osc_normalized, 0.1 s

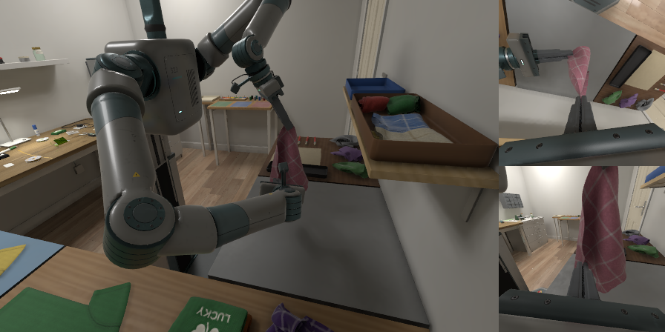R 460 -53 932, -27 91 -32, 96 23 -16, 2. L 490 -4 1127, 43 22 -88, -46 89 0, 2. Camera 591 -768 1377, -27 85 -46, 96 28 -5

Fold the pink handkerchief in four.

[-0.014, -0.079, 0.019, -0.031, -0.019, -0.013, 0.96, -0.016, -0.015, -0.008, -0.021, 0.011, 0.082, 0.96]
